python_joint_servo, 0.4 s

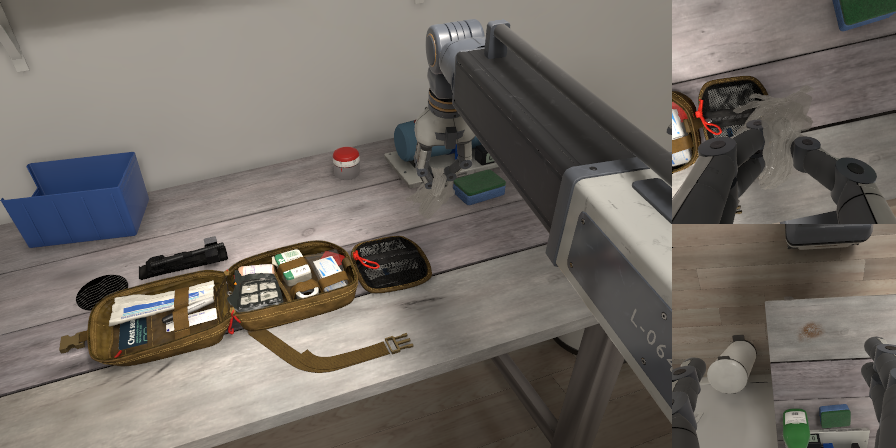R joints 11 107 123 0 -107 -101, 562 -270 301, 0 0 -100, 0 100 0, 126, tips 0 -75 146, 12 74 147, -12 74 147. L joints -9 92 247 1 -80 83, 760 57 173, 20 -5 -98, -26 -96 0, 0, tips 0 5 146, 12 -3 147, -12 -5 148. Torso joints 641. Camera 74 413 655, 78 -19 -59, -30 -95 -8
right.servo_j([0.192, 1.862, 0.123, -0.001, -1.863, -1.763])
right.gripper.move(0.126)
right.move_thumb(0.000, -0.075, 0.146)
right.move_index(0.012, 0.074, 0.147)
right.move_middle(-0.012, 0.074, 0.147)
left.servo_j([-0.152, 1.605, 0.247, 0.020, -1.395, 1.454])
left.gripper.move(0.000)
left.move_thumb(0.000, 0.005, 0.146)
left.move_index(0.012, -0.003, 0.147)
left.move_middle(-0.012, -0.005, 0.148)
torso.move(0.641)

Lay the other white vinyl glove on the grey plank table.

left.servo_j([-0.285, 1.593, 0.257, 0.016, -1.355, 1.490])
left.move_thumb(0.000, -0.021, 0.129)
left.move_index(0.012, 0.017, 0.136)
left.move_middle(-0.012, 0.019, 0.135)
